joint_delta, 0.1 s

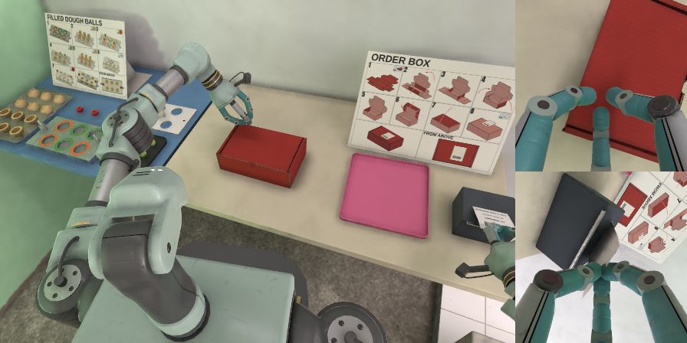R joints 94 120 -105 131 38 -30 63, 373 -560 918, 90 -16 -40, 39 -5 92, 0, tips 0 -7 146, 6 4 146, -5 4 146. L joints 94 17 -85 41 146 -100 94, 669 88 932, 2 -51 -86, -78 -54 31, 14, tips 0 15 146, 13 -7 146, -13 -8 146. Torso joints 249. Base. Camera -82 -161 1593, 62 19 -76, 20 -98 -8

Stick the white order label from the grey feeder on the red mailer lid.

R326505722520705455445510t500514491i481489486m520488485 L499499500498500499499501t500500500i500500500m500500500
